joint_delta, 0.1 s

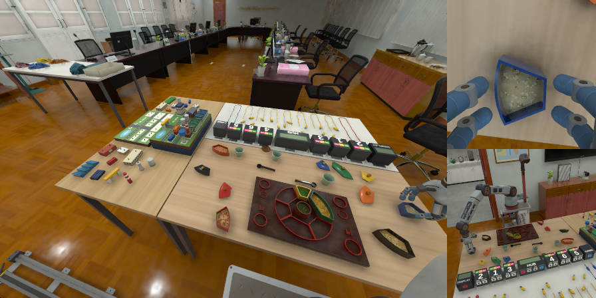R joints 44 64 65 0 51 -53, 761 -496 48, -1 0 -100, 99 17 -1, 64, tips 18 -40 146, 18 40 147, -18 40 147, -18 -40 147. Torso joints 477. Base. Head 15 42. Camera 258 212 654, 71 19 -67, 26 -97 0

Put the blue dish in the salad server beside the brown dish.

R500510498500492500501t500500500i500500500m500501500r500500500 B500500500 E500500
